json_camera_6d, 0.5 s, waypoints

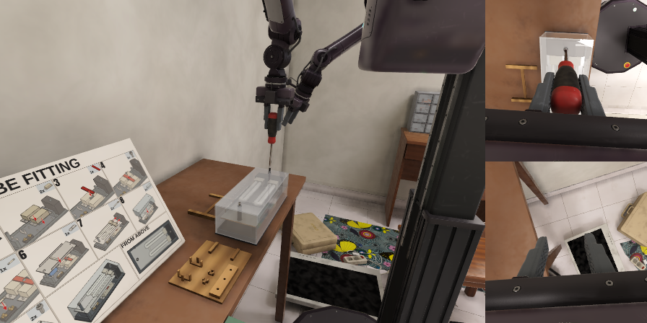R 196 -173 1194, -36 76 55, 58 -27 76, 46. L 98 -115 883, -2 93 35, 90 18 -40, 29. Base. Camera 454, 2 -94 -35
{"right": {"position": [0.196, -0.173, 1.194], "rotation": [-0.729, -0.592, 0.344, 0.584, -0.275, 0.764], "gripper": 0.046}, "left": {"position": [0.098, -0.115, 0.883], "rotation": [0.439, -0.309, 0.844, 0.898, 0.177, -0.402], "gripper": 0.029}, "base": [0.000, 0.000, 0.000]}

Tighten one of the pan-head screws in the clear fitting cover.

{"right": {"position": [0.197, -0.173, 1.194], "rotation": [-0.729, -0.592, 0.344, 0.584, -0.274, 0.764], "gripper": 0.046}, "left": {"position": [0.098, -0.114, 0.883], "rotation": [0.997, -0.009, 0.076, 0.074, 0.353, -0.933], "gripper": 0.020}, "base": [0.000, 0.000, 0.000]}
